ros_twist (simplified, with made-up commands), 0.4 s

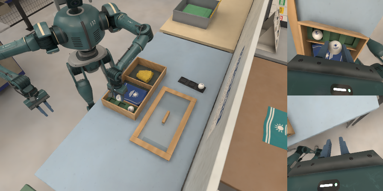R 396 -373 171, 38 15 -91, 35 -94 0, 26. L 478 17 124, 0 -1 -100, -87 -50 1, 41. Base. Camera 1127 -179 1009, -53 30 -80, 51 86 -2

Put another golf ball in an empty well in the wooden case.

right_twist: {linear: {x: 0.000, y: 0.000, z: 0.000}, angular: {x: 0.00, y: 0.00, z: 0.00}}
right_gripper: {position: 0.026}
left_twist: {linear: {x: 0.001, y: 0.000, z: -0.039}, angular: {x: 0.00, y: 0.00, z: 0.00}}
left_gripper: {position: 0.031}
cmd_vel: {linear: {x: 0.000, y: 0.000}, angular: {z: 0.000}}
